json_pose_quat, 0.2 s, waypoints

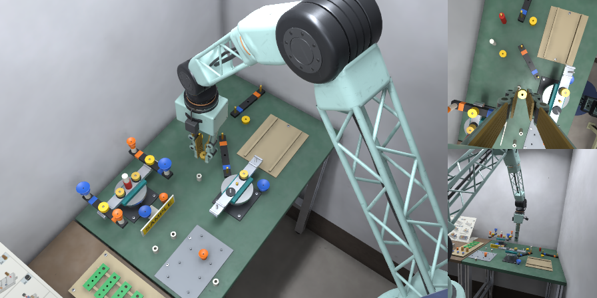R 755 -121 149, 0 4 -100, -99 -12 -1, 23. Base. Camera 240 432 1312, 34 -43 -84, -80 -60 -1
{"arm": {"position": [0.755, -0.121, 0.149], "rotation": [0.015, -0.750, 0.661, 0.013], "gripper": 0.023}, "base": [0.000, 0.000, 0.000]}

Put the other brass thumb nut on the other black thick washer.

{"arm": {"position": [0.713, -0.115, 0.149], "rotation": [0.010, -0.855, 0.517, 0.031], "gripper": 0.014}, "base": [0.000, 0.000, 0.001]}
